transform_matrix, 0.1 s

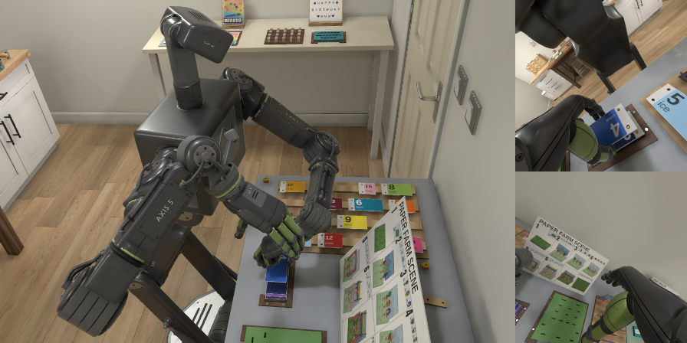R 302 -308 420, 0 0 -100, 100 0 0, 96, tips 15 -12 123, 21 106 124, 4 106 125, -13 107 122, -28 104 102. L 239 -78 64, 0 -2 -100, 99 17 0, 55, tips 16 -11 125, 23 -80 126, 6 -81 125, -10 -41 60, -21 -40 55. Base. Camera 506 -874 1069, -27 73 -63, 95 30 -7
right matrix: -0.001 1.000 -0.002 0.302 1.000 0.001 0.000 -0.308 0.000 -0.002 -1.000 0.420; gripper: 0.096; thumb: 0.015 -0.012 0.123; index: 0.021 0.106 0.124; middle: 0.004 0.106 0.125; ring: -0.013 0.107 0.122; little: -0.028 0.104 0.102
left matrix: -0.170 0.985 0.000 0.239 0.985 0.170 -0.017 -0.078 -0.017 -0.003 -1.000 0.064; gripper: 0.055; thumb: 0.016 -0.011 0.125; index: 0.023 -0.080 0.126; middle: 0.006 -0.081 0.125; ring: -0.010 -0.041 0.060; little: -0.021 -0.040 0.055
base: 0.000 0.000 0.000

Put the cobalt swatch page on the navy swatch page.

right matrix: 0.000 1.000 -0.002 0.302 1.000 0.000 -0.002 -0.308 -0.002 -0.002 -1.000 0.420
left matrix: -0.170 0.986 -0.001 0.240 0.985 0.169 -0.018 -0.077 -0.017 -0.004 -1.000 0.062; gripper: 0.040; thumb: 0.016 -0.016 0.125; index: 0.023 -0.078 0.125; middle: 0.006 -0.078 0.125; ring: -0.011 -0.041 0.060
